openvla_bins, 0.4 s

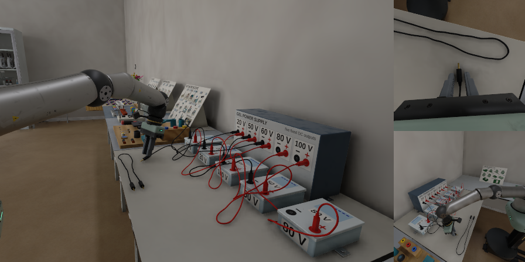R -208 90 989, -24 97 5, -68 -21 71, 22. Base. Camera 375, 3 -97 -25

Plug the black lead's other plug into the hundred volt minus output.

128 134 129 128 128 128 50 128 128 128
